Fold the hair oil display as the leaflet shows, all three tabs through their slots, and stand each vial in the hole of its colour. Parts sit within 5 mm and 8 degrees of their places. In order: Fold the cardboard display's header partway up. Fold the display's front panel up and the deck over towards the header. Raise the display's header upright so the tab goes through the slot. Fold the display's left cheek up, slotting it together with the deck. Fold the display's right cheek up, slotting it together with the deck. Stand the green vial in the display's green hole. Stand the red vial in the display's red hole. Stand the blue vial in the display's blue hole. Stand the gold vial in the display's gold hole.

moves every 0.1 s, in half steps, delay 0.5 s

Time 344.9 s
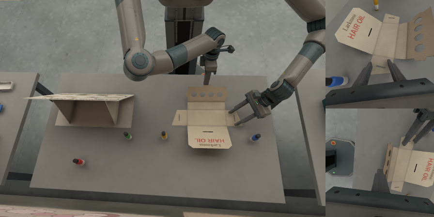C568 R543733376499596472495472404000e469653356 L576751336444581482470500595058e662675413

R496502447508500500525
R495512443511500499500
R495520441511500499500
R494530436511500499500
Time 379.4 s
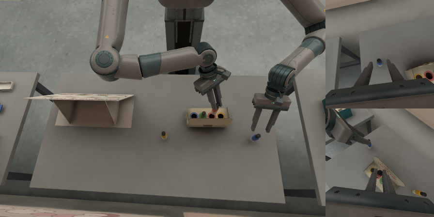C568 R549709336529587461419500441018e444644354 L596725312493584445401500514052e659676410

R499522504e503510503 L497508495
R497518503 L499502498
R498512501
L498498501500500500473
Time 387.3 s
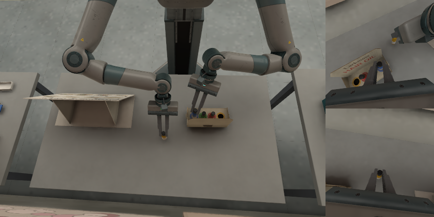C568 R488734312496582442400500506018e410661371 L525725336477584450409500542018e621691382

L501530502
L501542502
L499540502
L499532502
L499520502
L499510502
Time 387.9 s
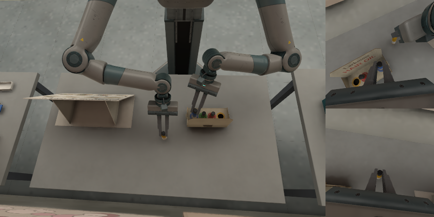C568 R488734312496582442400500506018e409661371 L525726336477584450409500542018e621691382

hold
L499502502
L499500502500500500513
L499498502
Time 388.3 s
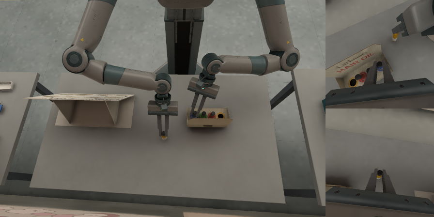C568 R488734312496582442400500506018e409661371 L525733336477584450409500542018e622693385

L499494502e502492494
R501490502 L499486502e503488490
R503478505 L501474502
R513456512 L508454500
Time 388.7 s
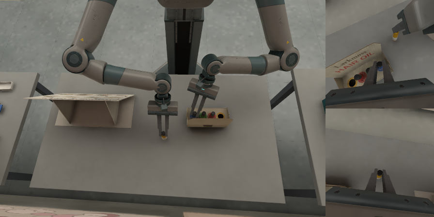C568 R488734312496582442400500506018e409661371 L525734336477584450409500542018e622694386

R525436523500498500500 L515432498
R541418542500496500500 L529412491
R553410556e531468471 L542402484500500500529
R566412570499494502500e544472466 L559406472
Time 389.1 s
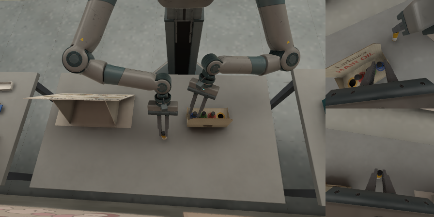C568 R488734312496582442400500506018e410660371 L525733336477584450409500542031e622693385

R577420577499494502500e562478463 L574418462
R585432577500494500500e578486463 L588440449
R596442573500496500500e597474456 L593460440
R607454566500496500500e612446447 L595482432
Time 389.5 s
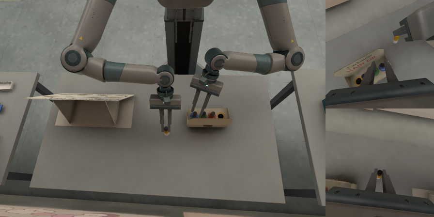C568 R492723316497582442400500505018e410657369 L528722335477584450409500542031e623689382

R614462555500494500500e628426447 L592498425
R622470541500494500500e633418453 L590510421
R625478529500494500500e633440467 L587516416
R629488514500494500500e631466481 L583518415
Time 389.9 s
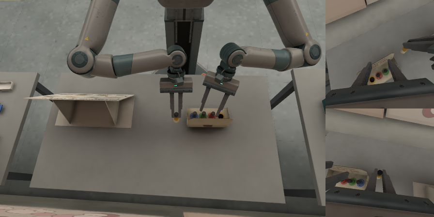C568 R505710329499581442400500502018e420653363 L541709328477584450409500542060e633679380

R629496504e624492494 L578518417
R626508492501494498500e613508503 L564514432
R620520485501494498500e603514509 L548508451
R595526484 L528502474
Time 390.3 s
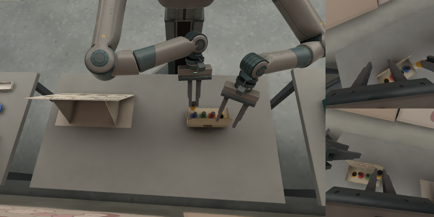C568 R525704337501581442400500499018e440643354 L556709315477584451409500542060e645671384

R568526485499496498500
R535516493
R513508497
hold
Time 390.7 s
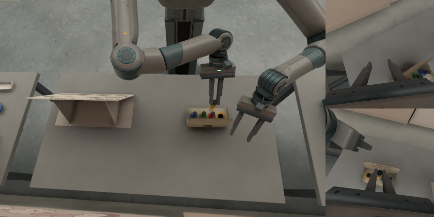C568 R547704337502582442400499496018e463639352 L569712301477584451409500542060e650667387

hold
R498498501
hold
hold
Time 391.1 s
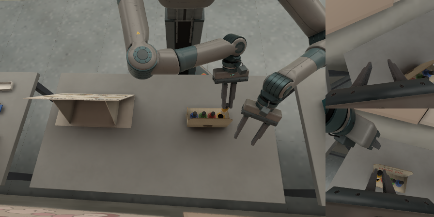C568 R559708335504582442400500494018e474642354 L572712299477584450409500542060e651666388

hold
hold
hold
L497498503
R495496503 L495498503
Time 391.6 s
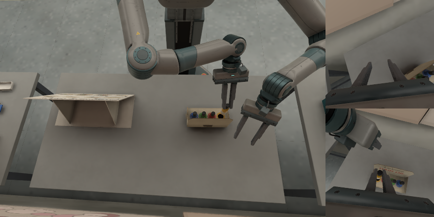C568 R559709335504582442400500494018e475642354 L572713299477584450409500542060e651666388

hold
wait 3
R499528504
R501558504
R501572504
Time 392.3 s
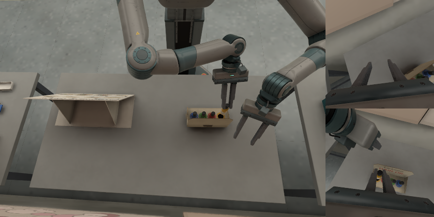C568 R559709335504582442400500494018e474642354 L572713299477584450409500542060e651666387

R499564504
R498546501
R497534503
R498522501
R497518503
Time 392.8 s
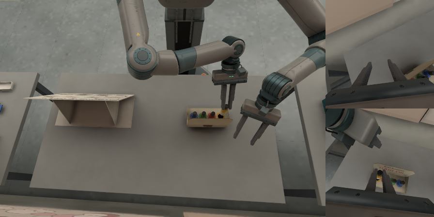C568 R559713335504582442400500494018e474645354 L572713299477584450409500542060e651666387

R499510504
hold
hold
hold
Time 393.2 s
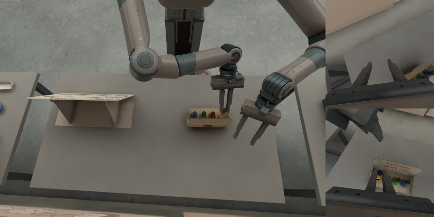C568 R559722335504581442400500494018e475651356 L572713299477584450409500542060e651666387

R498514501
R498530501
R498542501
R498540501e506518508
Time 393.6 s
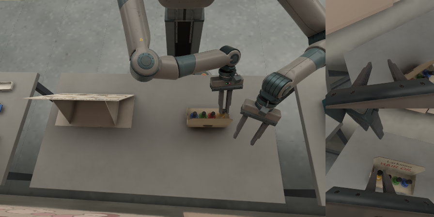C568 R559725335504582442400500494018e475652357 L572713299477584450409500542060e651666387

R497532503
R499520504
R499510504
R499504502
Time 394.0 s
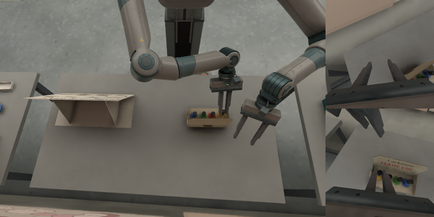C568 R559728335504582442400500494018e475654357 L572713299477584450409500542060e651666387

R498500501
R498500501500500500513
R498498501
R498496501
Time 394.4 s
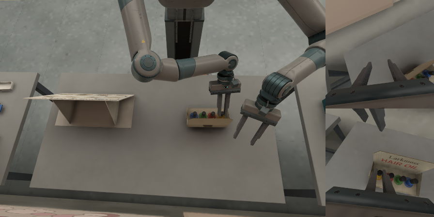C568 R559734335504581442400500494018e475657358 L572713299477584450409500542060e651666387

R499486504
R498476506
R497460512
R493444519
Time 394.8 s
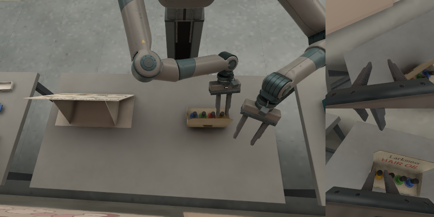C568 R559734335504582442400500494031e476657358 L572713299477584450409500542060e651666387

R485428527
R475418531500500500529
R465412530
R460414526e472450482
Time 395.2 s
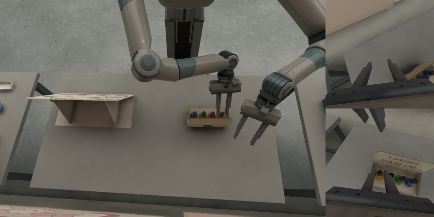C568 R559732335504582442400500494031e476656358 L572713299477584450409500542060e651666387

R463428521
R471448517
R483468510
hold
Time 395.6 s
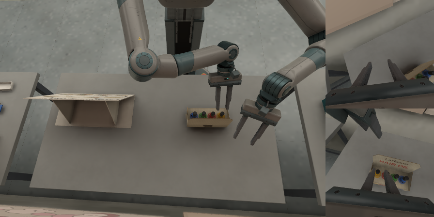C568 R557720339504581442400500493048e474651356 L572713299477584450409500542060e651666387

hold
hold
hold
hold
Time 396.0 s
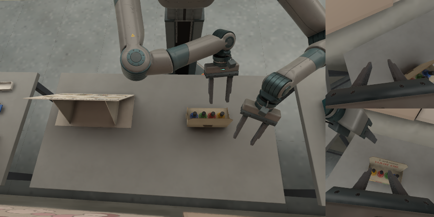C568 R551709343504582442400500493060e469644354 L572713299477584450409500542060e651666387

hold
hold
hold
hold
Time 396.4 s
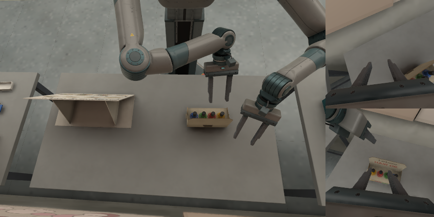C568 R551708343504582442400500493060e468643353 L572713299477584450409500542060e651666387

hold
hold
hold
hold
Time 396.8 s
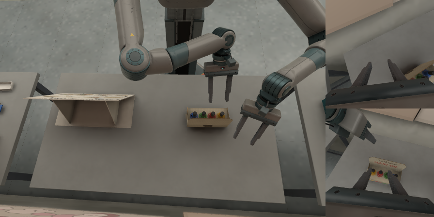C568 R550708343504582442400500494060e468643353 L572713299477584450409500542060e651666387

hold
hold
hold
hold
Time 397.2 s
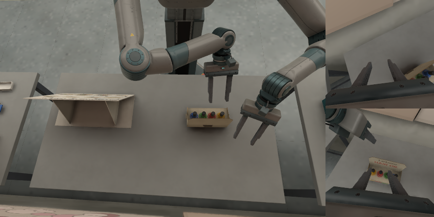C568 R550708343504582442400500494060e468643353 L572713299477584450409500542060e651666387

done
